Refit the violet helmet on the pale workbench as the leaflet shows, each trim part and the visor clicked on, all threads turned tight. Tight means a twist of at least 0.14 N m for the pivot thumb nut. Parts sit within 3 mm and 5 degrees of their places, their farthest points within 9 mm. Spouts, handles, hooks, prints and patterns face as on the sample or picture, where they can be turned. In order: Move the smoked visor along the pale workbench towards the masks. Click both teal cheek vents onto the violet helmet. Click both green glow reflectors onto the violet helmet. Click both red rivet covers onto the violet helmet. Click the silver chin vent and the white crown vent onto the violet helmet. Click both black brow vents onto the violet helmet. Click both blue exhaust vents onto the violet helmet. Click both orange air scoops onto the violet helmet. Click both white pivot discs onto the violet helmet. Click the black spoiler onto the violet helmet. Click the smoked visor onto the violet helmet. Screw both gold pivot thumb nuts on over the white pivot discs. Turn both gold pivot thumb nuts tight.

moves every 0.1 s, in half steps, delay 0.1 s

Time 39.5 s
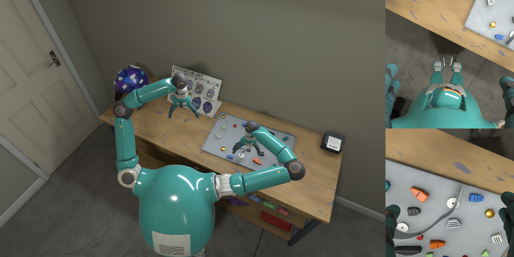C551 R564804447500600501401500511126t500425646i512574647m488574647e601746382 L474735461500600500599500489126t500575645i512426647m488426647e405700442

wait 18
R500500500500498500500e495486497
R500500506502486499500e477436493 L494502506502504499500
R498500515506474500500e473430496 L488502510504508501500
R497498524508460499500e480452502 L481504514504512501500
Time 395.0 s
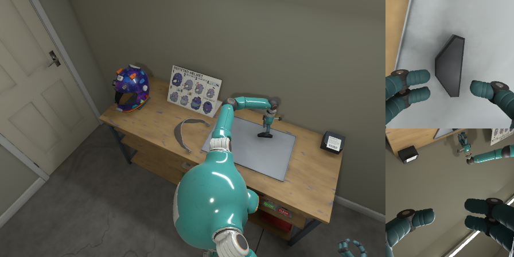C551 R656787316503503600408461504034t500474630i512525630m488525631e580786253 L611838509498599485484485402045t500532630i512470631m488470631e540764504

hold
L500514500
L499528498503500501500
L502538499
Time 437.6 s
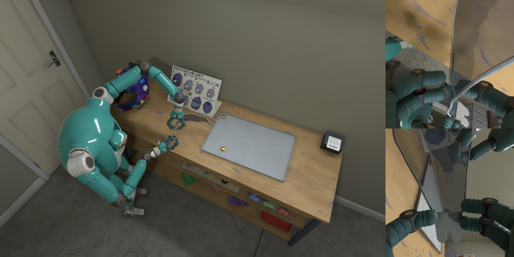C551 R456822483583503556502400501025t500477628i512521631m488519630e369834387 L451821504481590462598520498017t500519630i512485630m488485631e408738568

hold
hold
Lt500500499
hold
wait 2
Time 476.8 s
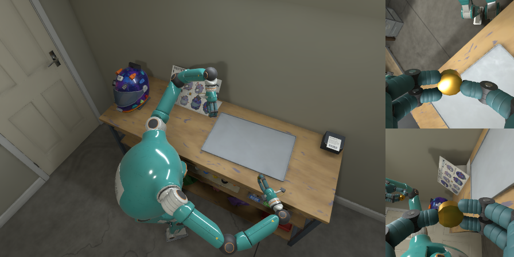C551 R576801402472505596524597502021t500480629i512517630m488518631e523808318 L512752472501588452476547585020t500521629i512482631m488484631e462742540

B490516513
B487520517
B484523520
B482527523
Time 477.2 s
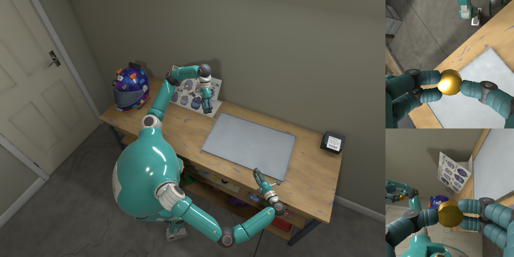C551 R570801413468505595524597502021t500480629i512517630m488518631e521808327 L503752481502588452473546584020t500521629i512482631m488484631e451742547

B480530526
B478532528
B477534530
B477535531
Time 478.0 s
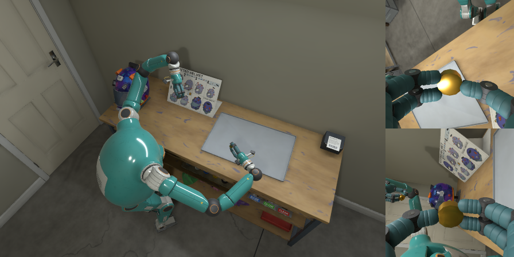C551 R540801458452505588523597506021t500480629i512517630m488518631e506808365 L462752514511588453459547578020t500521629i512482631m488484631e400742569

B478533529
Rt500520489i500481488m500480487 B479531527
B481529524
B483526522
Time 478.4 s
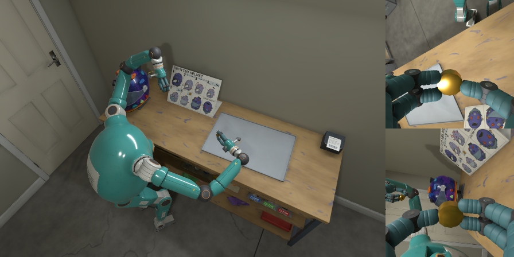C551 R521801479445505583522597508021t500480629i512517630m488518631e496808383 L439752527515588455452547574020t500521629i512482631m488484631e372742577

B486522519
B488518516
B491513512
B494509508
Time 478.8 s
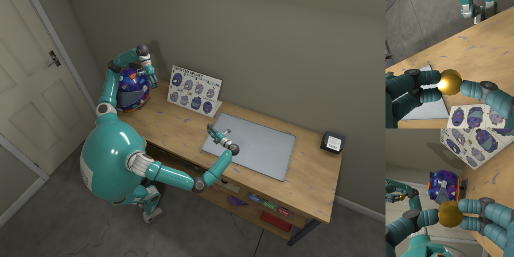C551 R507801492440505580522597510021t500480629i512517630m488518631e489808395 L422752536518588455448547571020t500521629i512482631m488484631e353742581

hold
B499502501
B499504503
B498509507
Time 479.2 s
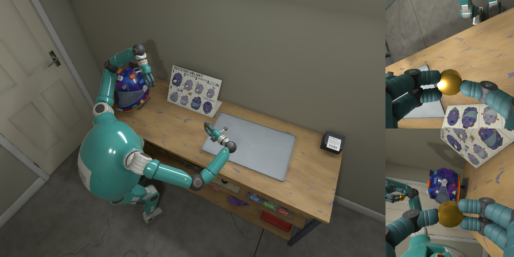C551 R504801495439505579522597510021t500480629i512517630m488518631e487808398 L418752537518588456447547570020t500521629i512482631m488484631e348742582

B498513510
L497500503500500500500 B497517513
L501500502 B496521515
B495524518
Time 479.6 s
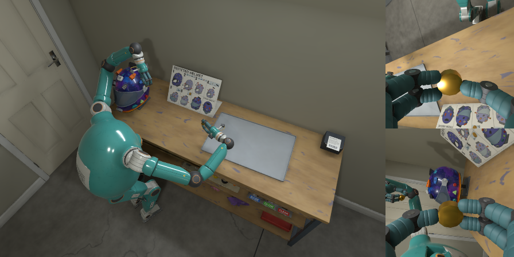C551 R499801503436505577521597511021t500480629i512517630m488518631e484808405 L412752542519588456444546569020t500521629i512482631m488484631e340742585

B494527521
B493530523
B493532525
B492534526
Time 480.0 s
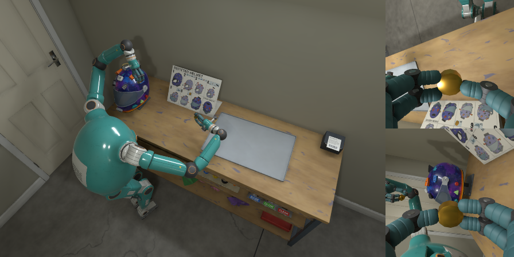C551 R486801519432505573520597512021t500480629i512517630m488518631e477808420 L397752553522588458440546566020t500521629i512482631m488484631e323742591

B492535527
B492537528
B492538529
B492538529
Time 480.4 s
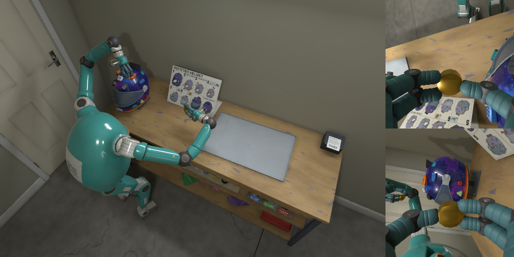C551 R467801538426505567519597514021t500480629i512517630m488518631e467808439 L376752565525588460435546560020t500521629i512482631m488484631e299742597

B492537529
B492536528
B492535527
B493533525
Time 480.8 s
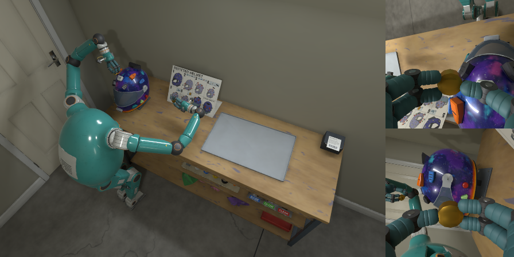C551 R446801558420505560518597515021t500480629i512517630m488518631e454808459 L352752576529588462430546554020t500521629i512482631m488484631e273742601

B493531524
B494528522
B495525520
B495522517
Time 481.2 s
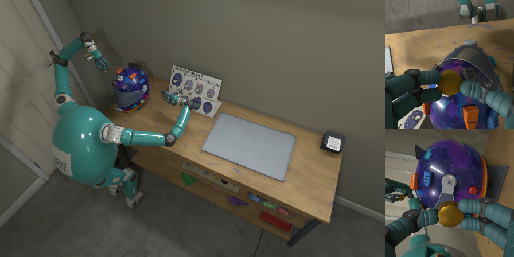C551 R426801573416505554517597517021t500480629i512517630m488518631e442808475 L331752584532588464426546549020t500521629i512482631m488484631e251742603

B496519514
B497515511
B498511508
B499507505
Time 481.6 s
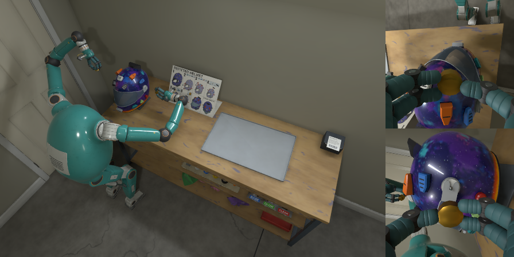C551 R414801581414506550516597517021t500480629i512517630m488518631e434808484 L319752588533588466424546546020t500521629i512482631m488484631e237742603

hold
hold
Rt500520490m500479486
hold
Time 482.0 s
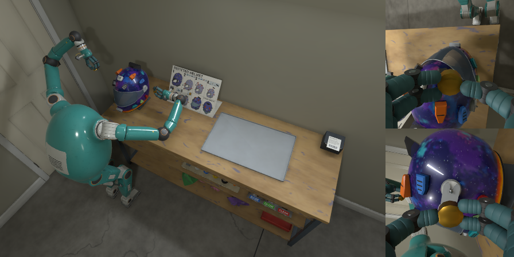C551 R412801583413505550516597517021t500480629i512517630m488518631e432808486 L316752589534588466424546545020t500521629i512482631m488484631e234742604

hold
R496502501 L498516515492492494500
R494502502 L500536532484482488500
R489504506 L497556551471474482500
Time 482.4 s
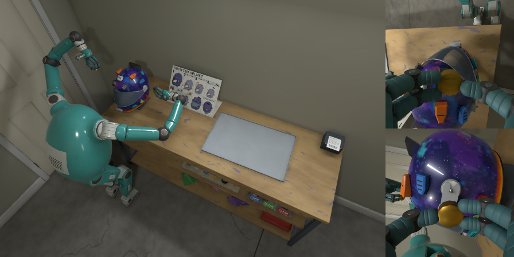C551 R412801582413505550516597518021t500480630i512517630m488518631e432808486 L317753590536587465423549542020t500521629i512482631m488484631e233743604

R485502507 L498570566461468477500
R485502507 L500582573457464476500
R485502507 L503586575452464475500
R486502509 L505586574448468475500
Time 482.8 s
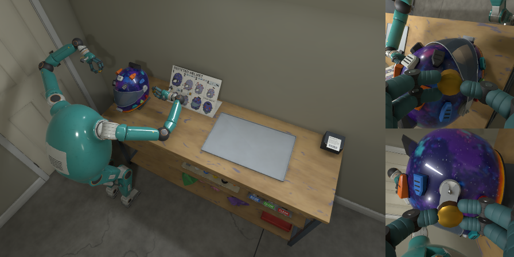C551 R409802584413505550516597517021t500480630i512517630m488518631e432809486 L317765601554572456425565514020t500521629i512482631m488484631e219755602

R484502509500498500500 L507588575444470476500
R484500509 L511588574442474476500
R484502509 L514590571440478477500
R487502506 L518584564445482478500
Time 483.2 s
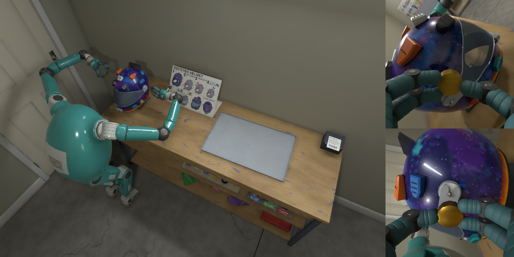C551 R406802585413506549516597518021t500480630i512517630m488518631e431810487 L318784617576540449440574469020t500521629i512482631m488484631e215769602

R489500506 L523574552450486480500
R491500505 L529554531464492486500
R493502504 L531534511479496492500
R496500501 L520514502488498495500
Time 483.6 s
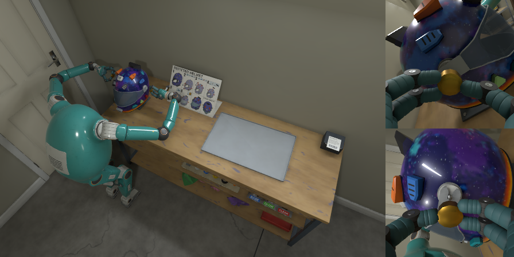C551 R403802587413506549516597518021t500480630i512517630m488518631e431810488 L324801630586504450458561433020t500521629i512482631m488484631e223786606

L506504500496498499500
hold
hold
hold
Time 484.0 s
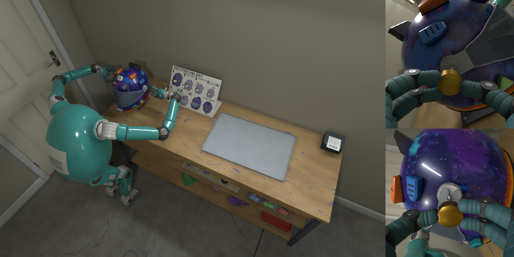C551 R402802587413506549516597518021t500480630i512517630m488518631e431810488 L326803631587500451460558429020t500521629i512482631m488484631e225789606

hold
hold
R502500499 L502498499
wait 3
R497500503522500489500 L503502497488502508500
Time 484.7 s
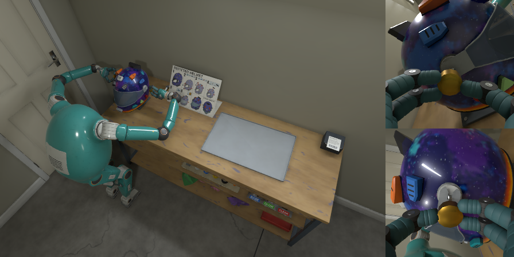C551 R403802587413506549516597518021t500480630i512517630m488518631e431810488 L326803631587500451460558429020t500521629i512482631m488484631e225789606

R493500504545500475500 L506502494473502515500
R491502505564500465500 L510502493461502523500
R490500507577498457500 L512502490454502527500
R488500508582498455500 L513502489451502530500
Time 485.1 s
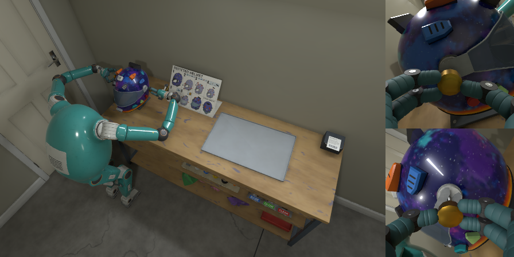C551 R402803588414505550531584545021t500480630i512517630m488518631e429814489 L328804630586500450454540421020t500521629i512482631m488484631e226788607

R488500508584498455500 L512504490453502530500
R488502508584500455500 L510502491459500523500
R488500508582500455500e481524512 L508502491468500518500
R489500506571498461500 L503500497483500512500
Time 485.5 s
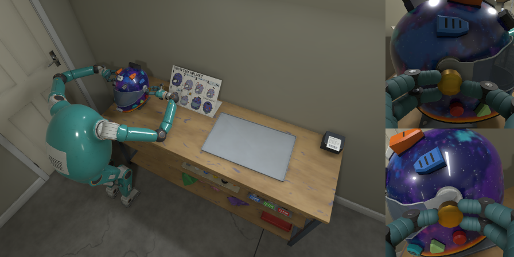C551 R399803590414503552550527582021t500480630i512517630m488518631e424821492 L330804627586500449449501414020t500521629i512482631m488484631e227786608

R493500504556498470500 L502500499495500504500
R497500503531500484500
L500500500
hold
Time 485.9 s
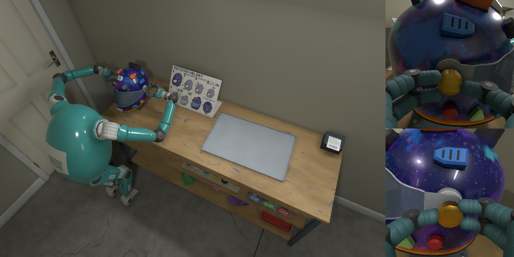C551 R397803591414501552551481584021t500480630i512517630m488518631e421824494 L331804627586500448449491415020t500521629i512482631m488484631e227785608

hold
R497502499 L502500499
R496502499501502502500 L503500497
R494502500 L503500497
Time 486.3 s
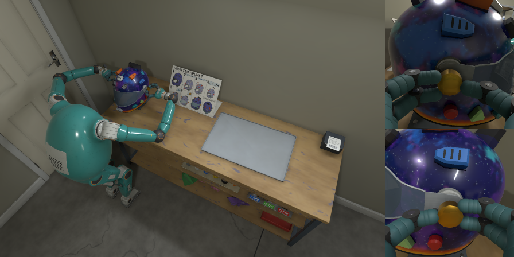C551 R397803591415501552551481584021t500480630i512517630m488518631e421824494 L331804627586501448449491415020t500521629i512482631m488484631e227785608

R496500501 L503500497
R497500503 L505500496
R495500504 L505500496
R493500504 L505500496
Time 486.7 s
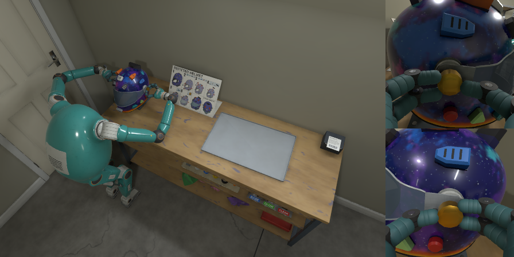C551 R396803591415501553552481584021t500480630i512517630m488518631e421825494 L332804626586500448449492415020t500521629i512482631m488484631e227785608

R493498504 L505500496t500479488
L506500498
R498500501 L503500497
L503500497
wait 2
R496500501476500512500 L504500499523500486500
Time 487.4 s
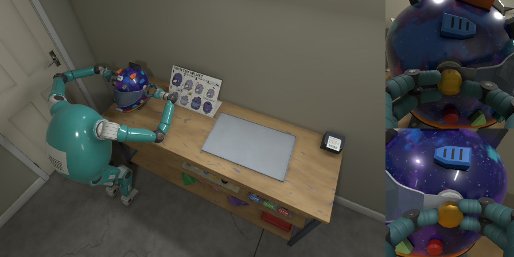C551 R395803592415501553551481584021t500480630i512517630m488518631e420825494 L333804626586501448449492415020t500521629i512482631m488484631e228786608

R496500501452500526500 L504500499550500472500
R496500501430500539500 L504500499573500460500
R496500501416502545500 L504500499587500451500
R496500501409502550500 L504498499594500447500
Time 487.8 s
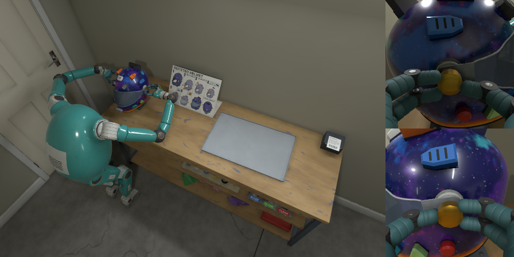C551 R395803592415502552552517584021t500480630i512517630m488518631e423822493 L333804626586502449450528418020t500521629i512482631m488484631e228788607

R496502501409500550500 L504498499596500445500e492518494
R496502501407500550500 L503498497596500445500
R496502499407500550500 L503498497596500445500
R496502499407500550500e520462496 L503498497596500445500
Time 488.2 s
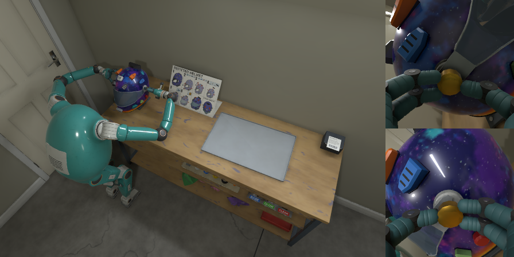C551 R395803592414505550534580549021t500480630i512517630m488518631e427816492 L333804626587504451475589462020t500521629i512482631m488484631e226792606

R496502499406500548500 L503498497596500445500
R494502500406500548500 L503498495596500445500
R494502500406500548500 L503498495596500445500
R493502498406500548500 L503498495596500445500
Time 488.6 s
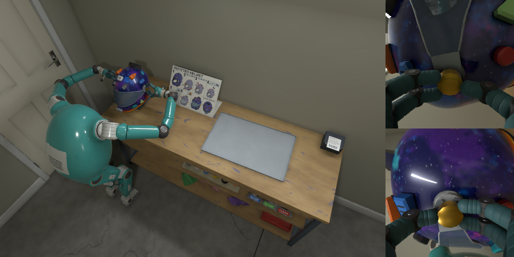C551 R395803592412506547498599484021t500480629i512517630m488518631e431808492 L333803626588503453514594531020t500521629i512482631m488484631e225798604

R493500498406500548500 L503500495596500445500
R493500498405500551500 L503500495596500445500
R493500498407500550500 L502500493596500446500
R493500498406500548500 L502500493596500446500
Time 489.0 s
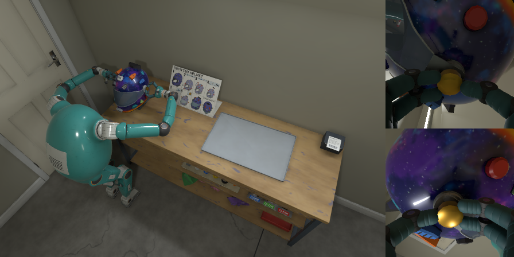C551 R395803592411504545469567432021t500480629i512517630m488518631e433803492 L333803626589501455539548578020t500521629i512482631m488484631e226807602

R493500498406498548500 L503502495596502445500
R494500500407498550500 L503502495596502445500
R494498500407498550500e505474503 L503502495596500446500
R494498500407500550500 L503504495596500446500
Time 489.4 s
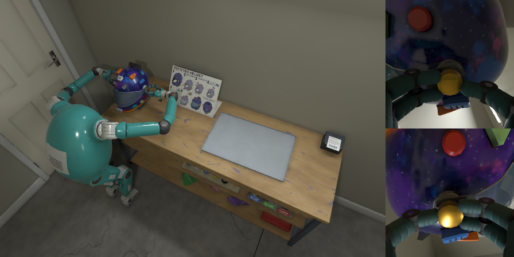C551 R395803592410501545456495411021t500480629i512517630m488518631e434799492 L333803625589498454543469585020t500521629i512482631m488484631e230815599

R494498500409498550500 L503504495596502446500
R494498500409498550500 L503504495596502446500
R494498500407498550500 L503504497596502446500
R494498500407500550500 L503504497596502446500
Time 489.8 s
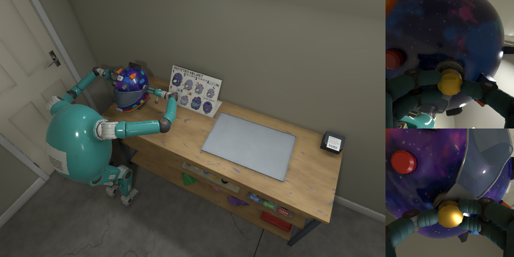C551 R395803592411497546474420446021t500480629i512517630m488518631e436794492 L333803625588496452512406530020t500521629i512482631m488484631e235822597

R494498500409500550500e506466500 L503504497596500446500
R494498502409498550500 L504504499596500446500
R494498502407498550500 L502504499596502446500
R494500502407500550500 L504504499596502446500
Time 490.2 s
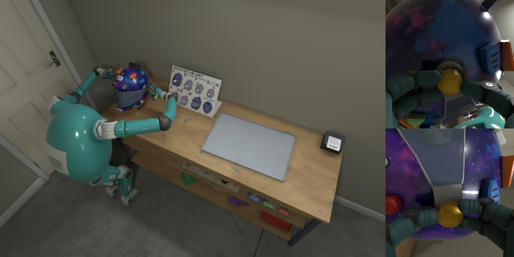C551 R395803592413497549510401510021t500480630i512517630m488518631e437787491 L333803625586497450474412461020t500521629i512482631m488484631e242826595

R494500502407500550500 L504502499596500446500
R494500502407500550500 L504502499594500447500
R494500502407500550500 L504502501593500448500
R494500502409500550500 L502502499580500456500
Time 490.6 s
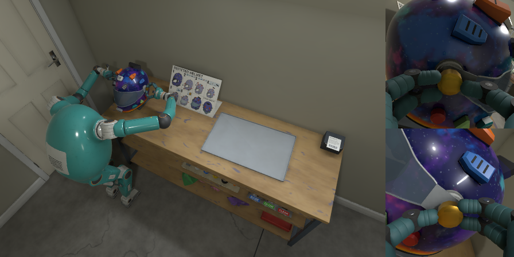C551 R395803592415499552542440568021t500480630i512517630m488518631e437781491 L333804625586500448450474417020t500521629i512482631m488484631e247827595

R494502502411500549500 L502502499563500466500
R494502502422500544500 L502502499536500480500
R494502502439500532500
R494502502466500519500
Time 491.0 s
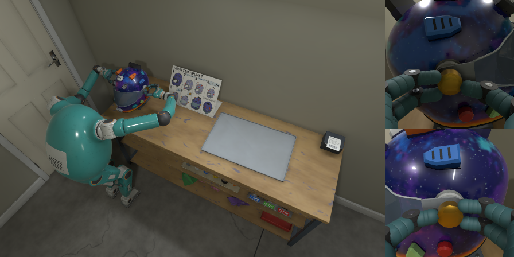C551 R395803592415502553553501585021t500480630i512517630m488518631e437776492 L333804626586501449450524417020t500521629i512482631m488484631e250828594

R494502502488500508500
Li500520487m500519487
hold
Rt500516492i500486492m500484490 Lt500483492i500516491m500515491
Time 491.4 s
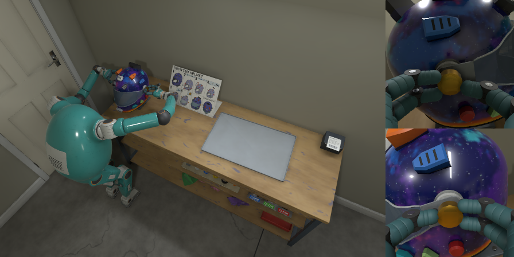C551 R395803592415503552551526582021t500479630i512517630m488518631e437774492 L333804626586501449450526417021t500521630i512482631m488484631e250828594

R498500501t500506498i500495498m500494498 Lt500494498i500506498m500506498
R500500500t500499500i500501500m500501500 L500500500t500501500i500499500m500499500
Rt500498500i500502500m500502500 Lt500502500i500498500m500498500
R502500499503500497500t500497500i500503500m500504500 L500500500497500503500t500504500i500496500m500496500
R503500497523500486500t500496500i500504500m500504500 L498500501477500514500t500504500i500496500m500495500
R505500496547500475500t500493500i500508500m500507500e501506497 L498500501453500525500t500507500i500493500m500491500
R505502496568500464500t500496500i500506500m500505500 L498500501430500539500t500503500
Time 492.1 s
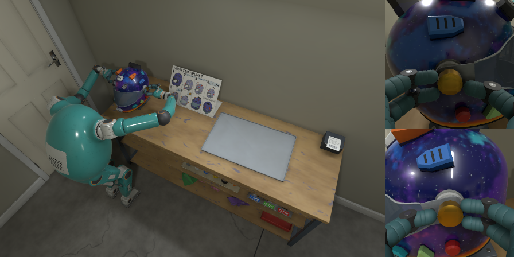C551 R396803591415503553552512584029t500475630i512521630m488522631e437775492 L333804626586501449449512415029t500525630i512478631m488480631e249828594

R502500499584500455500 L500500500413500549500i500497500
R500502500591500450500t500501500 L500500500406498553500m500498499
R500502500591498450500 L500500500406500553500
R502500499591498450500 L500500500406500553500
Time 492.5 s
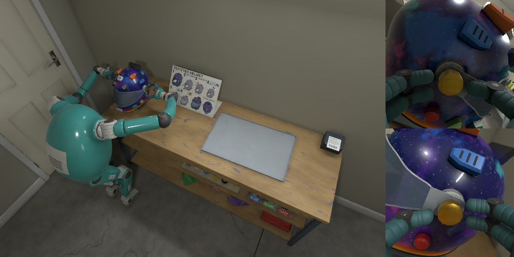C551 R396803591415499552544444571037t500473630i512526630m488526631e438779490 L333803626586499449457442430037t500528629i512474631m488474631e245826595

R501500502592500452500 L500500500406500553500
R501500502592500452500 L500500500406500553500
R500500500591500450500 L500500500406500553500
R500502500591500450500e495522506 L500500500406500553500
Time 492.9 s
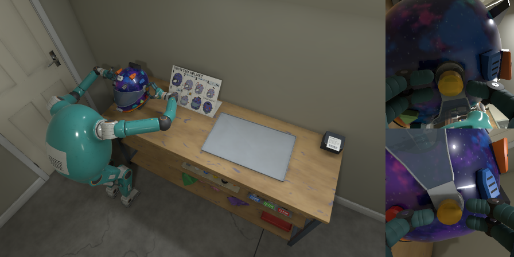C551 R396803591413496549512402515036t500473630i512526630m488526631e437787491 L333803626587496450490401490037t500528630i512474631m488474630e240824596

R500502500591500450500 L500500500406500553500
R500500500591498450500 L500500500406500553500
R503500501591498450500 L499500498406500555500
R501498502591500450500 L499500498406500555500
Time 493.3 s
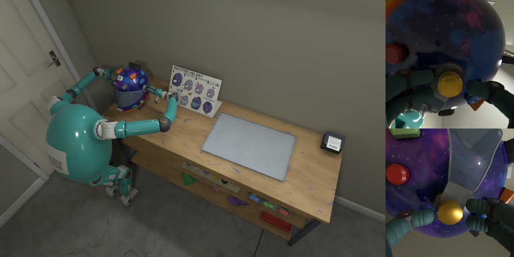C551 R396803591411497546476417449036t500473630i512526630m488526631e436792492 L333803626588496453527423557037t500528630i512474631m488474630e234819598

R500498500592500452500 L500500500406500553500
R499500498592498452500 L500500500406500553500
R500500500591500450500e498512501 L500498500406500553500
R500500500591500450500 L500498500406500553500
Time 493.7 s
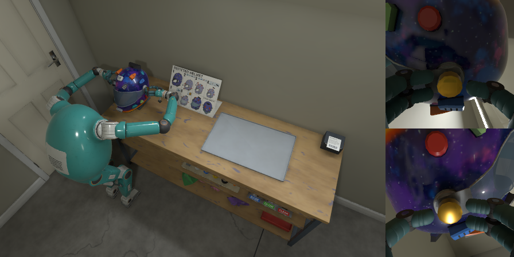C551 R396803591410500544457481412036t500473630i512526630m488526631e434797493 L333803626589499454546493589037t500528630i512474631m488474630e229812600

R500498500591500450500 L500500500406500553500
R500498500591500450500 L500500500406500553500
R499500498591498450500 L500500500406500553500
R499498498591498450500 L498500501406500553500
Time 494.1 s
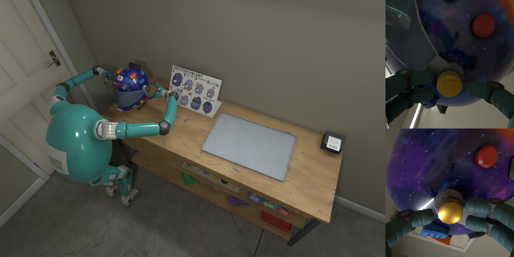C551 R396803591411504545465556425036t500473630i512526630m488526631e434801492 L333804626589501454533568565037t500528630i512474631m488474630e225804602

R500498500592500452500 L498500501406500553500
R500500500592500452500 L500500500406500553500
R499500498591500450500 L500498500407500552500
R499500498591500450500e492524494 L500498500407500552500
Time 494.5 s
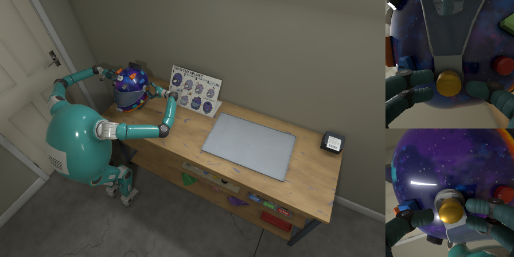C551 R396803591412506547492596472036t500473630i512526630m488526631e432807491 L333804626588503453502599510037t500528630i512474631m488474630e225796605

R499500498591498450500 L500500500406502553500
R500500500591498450500 L500500500404502554500
R500502500591500450500 L500500500406500553500
R499502498592500452500 L500500500406500553500
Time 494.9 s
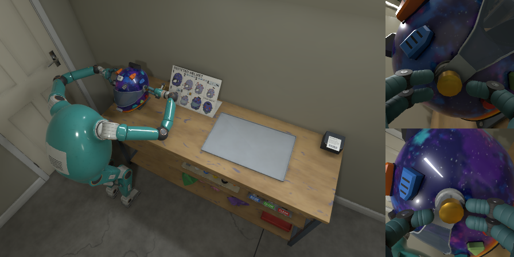C551 R396803591414506550533582546036t500473630i512526630m488526631e429813491 L333803626586503450462568438037t500528630i512474631m488474630e226790607

R499502498591498450500 L500500500407500552500
R500502500591498450500 L500500500422500546500
R500500500589498451500 L500500500439500534500
R500500500575500459500 L500500500466500519500
